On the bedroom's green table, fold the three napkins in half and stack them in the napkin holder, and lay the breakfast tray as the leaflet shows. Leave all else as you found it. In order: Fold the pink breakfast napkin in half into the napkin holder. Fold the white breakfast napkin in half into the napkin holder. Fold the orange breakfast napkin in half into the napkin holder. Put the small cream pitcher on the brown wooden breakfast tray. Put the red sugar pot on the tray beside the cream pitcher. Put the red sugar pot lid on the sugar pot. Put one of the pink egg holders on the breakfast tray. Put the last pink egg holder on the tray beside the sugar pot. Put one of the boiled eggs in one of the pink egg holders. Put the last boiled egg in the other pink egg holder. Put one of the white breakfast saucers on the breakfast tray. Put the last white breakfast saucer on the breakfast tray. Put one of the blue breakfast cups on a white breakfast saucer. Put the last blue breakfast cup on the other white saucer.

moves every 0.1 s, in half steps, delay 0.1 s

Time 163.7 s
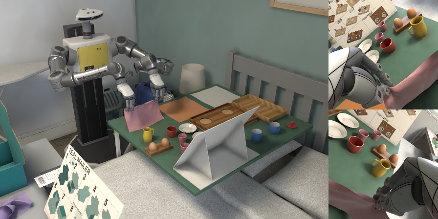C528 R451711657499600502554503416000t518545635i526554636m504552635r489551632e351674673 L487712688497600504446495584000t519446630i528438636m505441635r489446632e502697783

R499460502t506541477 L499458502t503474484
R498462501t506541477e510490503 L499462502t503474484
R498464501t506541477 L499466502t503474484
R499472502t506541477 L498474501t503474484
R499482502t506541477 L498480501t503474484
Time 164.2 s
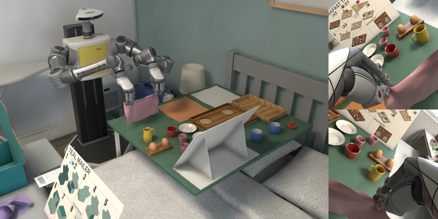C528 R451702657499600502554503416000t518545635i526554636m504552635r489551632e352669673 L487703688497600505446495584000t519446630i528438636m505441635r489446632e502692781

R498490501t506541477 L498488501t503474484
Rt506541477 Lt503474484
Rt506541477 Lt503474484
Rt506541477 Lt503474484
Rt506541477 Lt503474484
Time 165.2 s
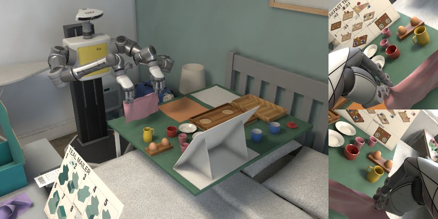C528 R450701657498600502554503416000t518545635i526554636m504552635r489551632e352669673 L487701688497600505446495584000t519446630i528438636m505441635r489446632e502692781

Rt506541477 Lt503474484
Rt506541477 Lt503474484
Rt506541477 Lt503474484
R498498501498498499500t506541477 L496496501t503474484
R496496499499496498500t506541477 L489496503498498499500t503474484
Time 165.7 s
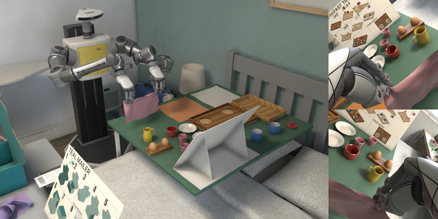C528 R451701657499600502554502416000t518545635i526554636m504552635r489551632e351669673 L487701688497600505446495584000t519446630i528438636m505441635r489446632e502692781

R495494497499496498500t506541477 L482494506497496497500t503474484
R491494494497494497500t506541477 L474492506495494495500t503474484e497500495
R490492491495492495500t506541477 L465490505495492495500t503474484e502482494
R488490491493490494500t506541477 L461490506493490494500t503474484e503474495
R488490491493490494500t506541477 L461490508493490494500t503474484e503470495
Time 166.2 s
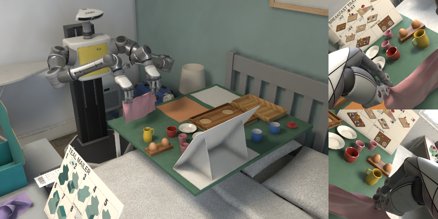C528 R449700655502600498560497420000t518545635i526554636m504552635r489551632e347669672 L480700689501600500440501580000t519446630i528438636m505441635r489446632e503689780

R488490491493490494500t506541477 L461490508493490494500t503474484e502468492
R488492491493490494500t506541477 L459490508493490494500t503474484e501464490
R488492489493490494500t506541477 L459490508493490494500t503474484e499462487
R488490489494490492500t506541477 L461490508493490496500t503474484e497462487
R490490491496490493500t506541477 L461490508495490497500t503474484e494466484
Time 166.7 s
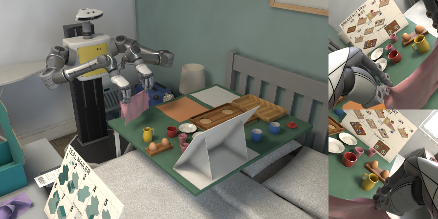C528 R447698651508599492567489426000t518545635i526554636m504552635r489551632e340671670 L470698690507600493433510574000t519446630i528438636m505441635r489446632e503679778

R488490491493490494500t506541477 L461490508495490495500t503474484e489460479
R488492491493488494500t506541477 L459492508493490494500t503474484e489458479
R488492489493488494500t506541477 L461490508493490494500t503474484e488456476
R490492489495490495500t506541477 L461492508493490494500t503474484e488462476
R491490494495492495500t506541477 L467490506495492497500t503474484e487470480
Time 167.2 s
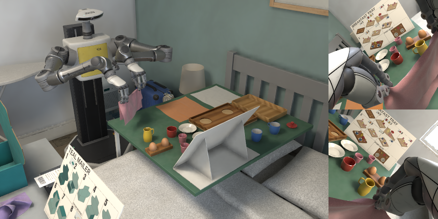C528 R444696648514598488573482434000t518546635i526554636m504552635r489551632e334672670 L460696692514598488427518566000t519446630i528438636m505441635r489446632e500668772

R493494496497494497500t506541477 L476494506497494497500t503474484e490476485
R497496497497496497500t506541477 L484494504499496498500t503474484e492478490
R498496499t506541477 L491496504t503474484e495482495
Rt506541477 Lt503474484
Rt506541477 Lt503474484
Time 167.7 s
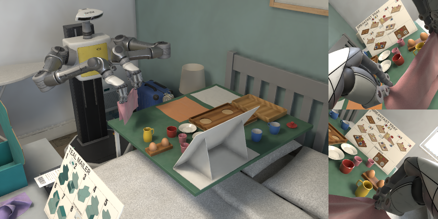C528 R443695647516598486574479437000t518546635i526554636m504552635r489551632e331673669 L456695692516598487425520563000t519446630i528438636m505441635r489446632e498663770

Rt506541477 L499498504t503474484
Rt506541477 Lt503474484
Rt506541477 Lt503474484
Rt506541477 L499498502498500499500t503474484
Rt506541477 Lt503474484
Rt506541477 Lt503474484
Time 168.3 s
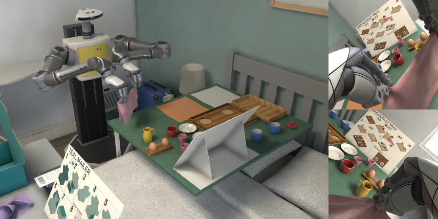C528 R443695647516598486574479437000t518546635i526554636m504552635r489551632e331673669 L456695692516598486426521563000t519446630i528438636m505441635r489446632e498663770

Rt506541477 Lt503474484
Rt506541477 Lt503474484
Rt506541477 Lt503474484 B502500503
Rt506541477 Lt503474484 B507501512
Rt506541477 Lt503474484 B515503525
Rt506541477 Lt503474484 B522505538
Rt506541477 Lt503474484 B529506549
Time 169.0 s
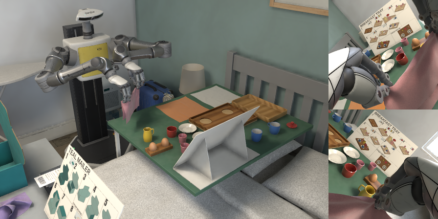C528 R454695648518598487577478441000t518546635i526554636m504552635r489551632e346673664 L464694694517598487422521559000t519446630i528438636m505441635r489446632e505663775

Rt506541477 Lt503474484 B534507558
Rt506541477 Lt503474484 B538509565
Rt506541477 Lt503474484 B542510572
Rt506541477 Lt503474484 B544511576
Rt506541477 Lt503474484 B545511579
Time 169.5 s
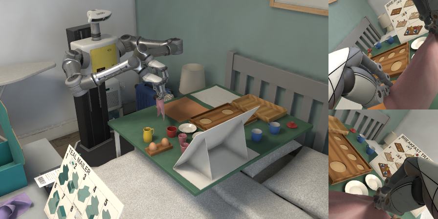C528 R507695661520598492589479460000t518546635i527554636m504552635r489551632e400673651 L506695708519598491411521540000t519446630i528438636m505441635r489446632e527663799

Rt506541477 Lt503474484 B545511577
Rt506541477 Lt503474484 B544510575
Rt506541477 Lt503474484 B540510569
Rt506541477 Lt503474484 B536508562
Rt506540477 Lt503474484 B531507554
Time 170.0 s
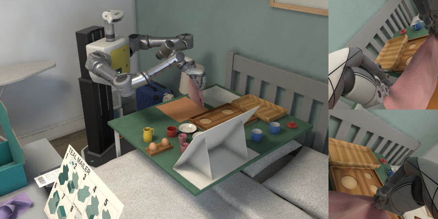C528 R562695692521598497597479486000t518546635i527554636m504552635r489551632e459673652 L548695737520598497403521514000t519446630i528438636m505441635r489446632e543663828

Rt506540477 Lt503474484 B525505544
Rt506540477 Lt503474484 B518504531
Rt506540477 Lt503474484 B511502519
Rt506540477 Lt503474484
Rt506540477 Lt503474484
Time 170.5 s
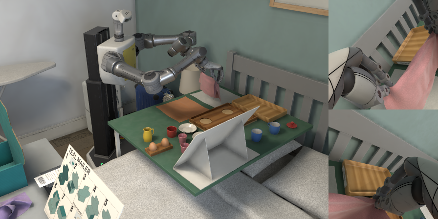C528 R583695711521598500598479498000t518546635i527554636m504552635r489551632e482673657 L564695754521598499402521502000t519446630i528438636m505441635r489446632e547663841

Rt506540477 Lt503474484
R500500500500498500500t506540477 Lt503474484
Rt506540477 Lt503474484
Rt506540477 Lt503474484
Rt506540477 Lt503474484
